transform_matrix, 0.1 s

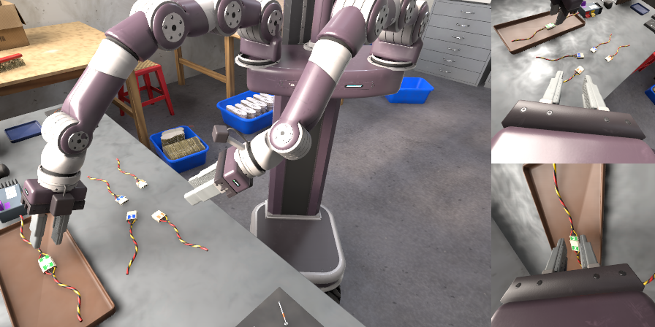R 565 -603 51, 33 -32 -89, -65 60 -46, 27. L 480 -315 114, 1 -82 -57, -100 0 -1, 38. Camera 967 -195 542, -81 -3 -59, -4 100 1
right matrix: -0.685 -0.649 0.331 0.565 -0.728 0.604 -0.323 -0.603 0.009 -0.462 -0.887 0.051; gripper: 0.027
left matrix: -0.006 -1.000 0.006 0.480 -0.567 -0.001 -0.824 -0.315 0.824 -0.008 -0.567 0.114; gripper: 0.038

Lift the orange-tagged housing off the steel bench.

right matrix: -0.665 -0.695 0.272 0.535 -0.747 0.615 -0.253 -0.565 0.008 -0.371 -0.928 0.070
left matrix: -0.007 -1.000 0.007 0.480 -0.567 -0.002 -0.824 -0.314 0.824 -0.009 -0.567 0.115
